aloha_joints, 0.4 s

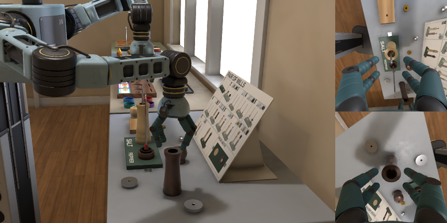R joints 74 43 -79 86 -102 89 55, 529 -219 157, 0 0 -100, -98 21 0, 52, tips 18 -34 131, 19 34 131, -19 34 131, -19 -34 131. L joints 117 38 -109 118 -72 79 83, 388 98 266, 0 0 -100, 99 13 0, 50, tips 19 33 131, 19 -33 131, -19 -33 131, -19 33 131. Torso joints 753. Base. Camera 606 -1130 542, -10 95 -31, 99 11 1
[2.041, 0.657, -1.904, 2.066, -1.262, 1.371, 1.451, 0.44, 0.019, 0.033, 0.131, 0.019, -0.033, 0.131, -0.019, -0.033, 0.131, -0.019, 0.033, 0.131, 1.296, 0.752, -1.378, 1.509, -1.772, 1.559, 0.954, 0.47, 0.018, -0.034, 0.131, 0.019, 0.034, 0.131, -0.019, 0.034, 0.131, -0.019, -0.034, 0.131, 0.753, 0.000, 0.000, 0.000]

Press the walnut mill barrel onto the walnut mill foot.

[2.041, 0.657, -1.904, 2.067, -1.262, 1.371, 1.451, 0.45, 0.019, 0.033, 0.132, 0.019, -0.033, 0.131, -0.019, -0.033, 0.131, -0.019, 0.033, 0.131, 1.258, 0.743, -1.395, 1.487, -1.798, 1.511, 0.946, 0.47, 0.018, -0.034, 0.131, 0.019, 0.034, 0.131, -0.019, 0.035, 0.131, -0.019, -0.035, 0.131, 0.753, 0.000, 0.000, 0.000]
